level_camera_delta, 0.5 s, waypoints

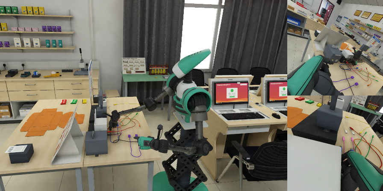R -273 913 1577, -33 94 -7, 6 9 99, 0, tips 6 43 104, 19 59 109, 7 46 63, -10 43 55, -22 42 51. L 23 716 1145, -1 41 91, 100 0 1, 72, tips 15 12 123, 15 -106 124, 6 -44 74, -10 -40 67, -21 -39 60. Base. Camera 934, 1 35 94, 100 -3 0

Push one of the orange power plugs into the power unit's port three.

R491497493500502501500t515522482i507469476m500500500r500500500l501500501 L497501499500500500500t500500500i500500500m500500500r500500500l501500499 B500500500
